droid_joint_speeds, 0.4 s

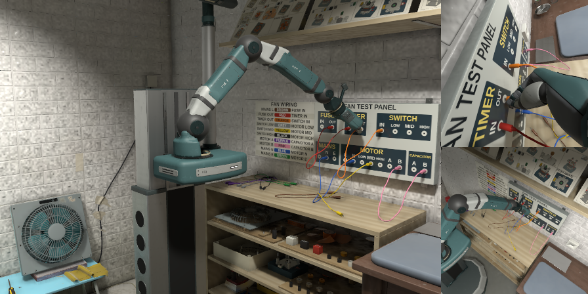R joints -68 32 91 10 104, 299 674 306, -29 85 -44, 83 -1 -55, 0, tips 7 43 124, 18 42 122, 6 44 69. Torso joints 660. Base. Camera 1164 -832 457, -75 65 -14, 66 75 -1

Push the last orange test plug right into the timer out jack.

[0.00, 0.01, -0.01, 0.00, 0.00, 1.00, 0.000, 0.007, -0.003, 0.002, -0.010, -0.005, 0.000, 0.000, 0.000, 0.000, 0.000, 0.000, 0.000]
